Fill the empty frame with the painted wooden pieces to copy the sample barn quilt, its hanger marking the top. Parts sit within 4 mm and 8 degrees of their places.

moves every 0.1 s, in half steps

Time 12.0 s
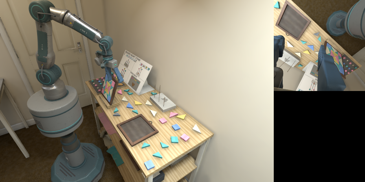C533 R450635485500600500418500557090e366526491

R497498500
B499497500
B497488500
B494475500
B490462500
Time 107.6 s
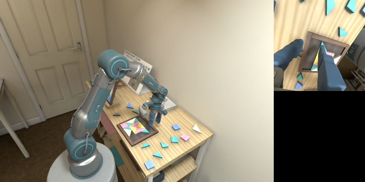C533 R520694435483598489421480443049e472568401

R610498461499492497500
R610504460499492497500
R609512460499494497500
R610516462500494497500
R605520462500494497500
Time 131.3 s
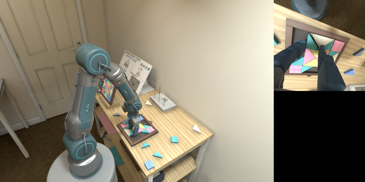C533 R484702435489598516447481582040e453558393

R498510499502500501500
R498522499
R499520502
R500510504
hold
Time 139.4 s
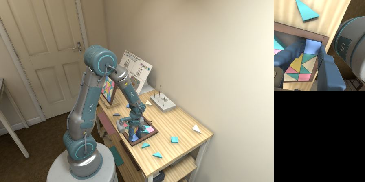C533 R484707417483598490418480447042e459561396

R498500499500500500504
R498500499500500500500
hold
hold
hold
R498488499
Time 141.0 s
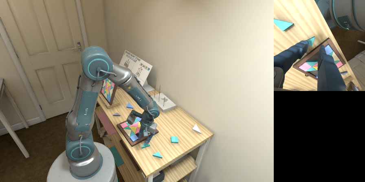C533 R501695408480597511413477544034e458558382

R562502467501604502500
R563508466500606500500
R562512467500606500500
R559518468503602499500
R557522469502594499500
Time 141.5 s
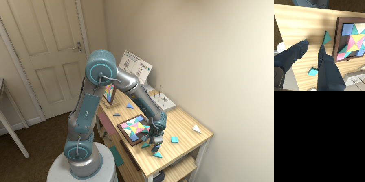C533 R518698400495597525484475595034e464560376

R547528471500580498500
R537534478500562498500
R520528488500538498500
R508514493499516498500
hold
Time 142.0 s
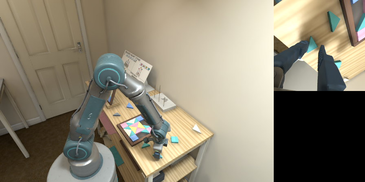C533 R526705395507597525529474592034e471563374

hold
hold
hold
R496510501
R496520501
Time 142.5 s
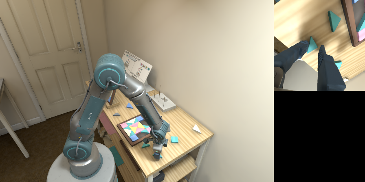C533 R526706395508597524529474592034e471563374

R497520499
R497508499
R496502500
R496498501500502500488
R498498501
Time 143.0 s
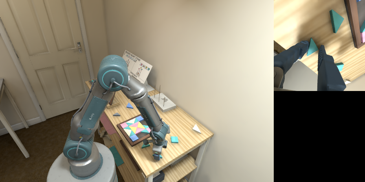C533 R526709395508597524530475592028e474564375

hold
hold
R497494499
R497478499502500499494
R496462500500496500500
R485458510499482498500
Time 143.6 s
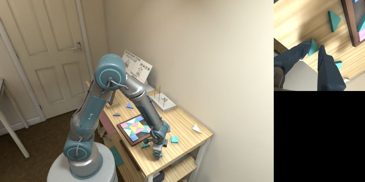C533 R526706395508597525530474592027e471563374

R473466525500466500500
R455474543500442500500
R440480555500422500500
R429484565500406500500
R421488569502400502500
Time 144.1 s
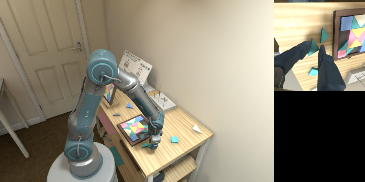C533 R515699406495597524476475594027e464560378

R420492569502396502500
R423498569501398503500
R427502566501402503500
R434508559500410503500
R447514545501430502500
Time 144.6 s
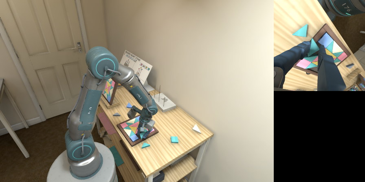C533 R496699423477597511413475542027e462561389

R460518532503450501500
R478512516503474501500
hold
hold
R498498499500500500500
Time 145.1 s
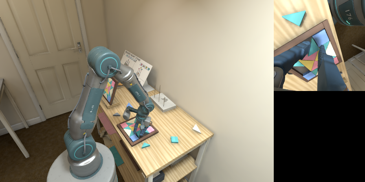C533 R491702427475597506406474521027e462562394

R498498501
R500502500501500504500
R500506500502500508500
R500510500
R498510501
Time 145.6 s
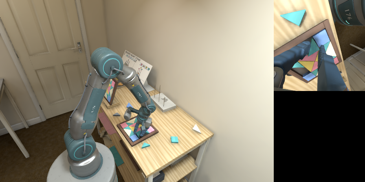C533 R492703427471596507407471520027e465563395

R494506500
R492502500
R494502500
R496504499
R498504499
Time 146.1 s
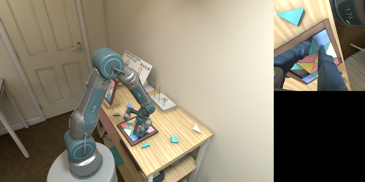C533 R491705428471596507407470520027e466564396

R498504501
hold
hold
hold
R498498499500500500510
R498498499500500500504
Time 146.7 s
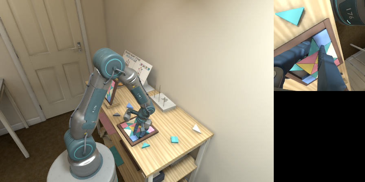C533 R491706428471596507407470520027e467564396

hold
hold
R499496498
R499482498
R499464498500502500500
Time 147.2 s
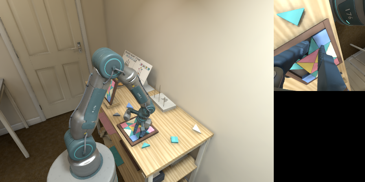C533 R491704428471596507407470520032e466564395

R507452489500518500500
R517454480499540498500
R531468466499566498503
R539486456498584496500
R544506450496594498500
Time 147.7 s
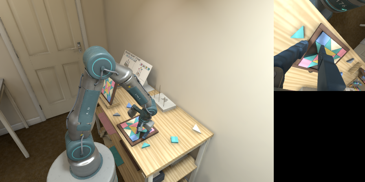C533 R497697422477596517423472557035e459559386

R543520452497592497500
R534538458497576497500
R525546468497556498500
R513534484498530499500
hold
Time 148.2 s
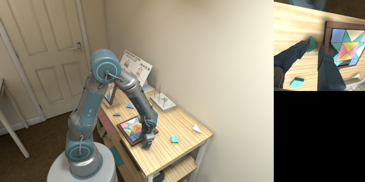C533 R506705413491596525469473591035e466561382

hold
hold
R496498499
hold
R498504499
R498516499
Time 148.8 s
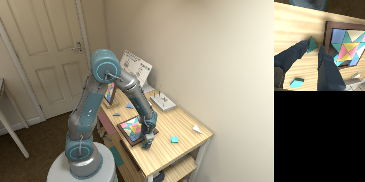C533 R505706412491597525468474591035e466561382

R498520501
R496514501
R498504499
hold
R498498499500502500488
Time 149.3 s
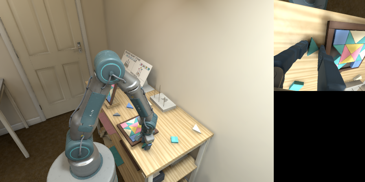C533 R505709412491597525468474591035e469563383

hold
hold
hold
hold
hold
R498488499501500498493
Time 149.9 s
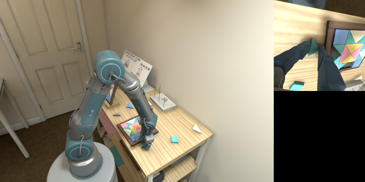C533 R505709413491597525469474591028e469563383

R498468499501500498504
R495456511500492500500
R491458533500478500500
R488468563500460500500
R483476592500444500500
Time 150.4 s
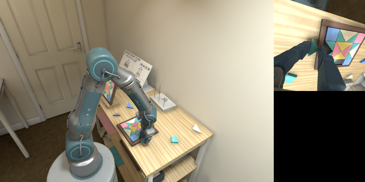C533 R504701417490597524459474588028e462560384

R482482608499432502500
R479488613502428501500
R481494611502428501500
R481502610503428500500
R484510599501436502500
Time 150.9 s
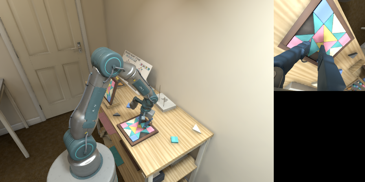C533 R500699447478597511414475544028e465565401

R486518578503450501500
R489518549503468501500
R495510521
hold
hold
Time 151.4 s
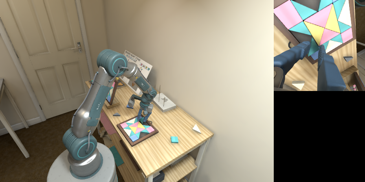C533 R498702458475597506406474521028e468570410

hold
hold
R498502501502500506500
R500508500502500508500
R500514500502500508500
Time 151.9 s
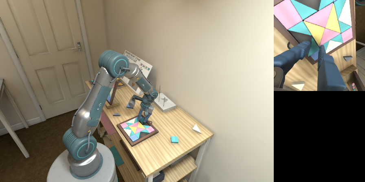C533 R498703459472596507407471521028e469571410

R499516498
R496512499500500500500
R494506500
hold
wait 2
R499498498500500500510
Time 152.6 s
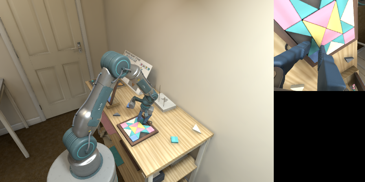C533 R498706459471595507407470520028e471573412

R498498499500500500504
R498498499
hold
R499488498
R499472498
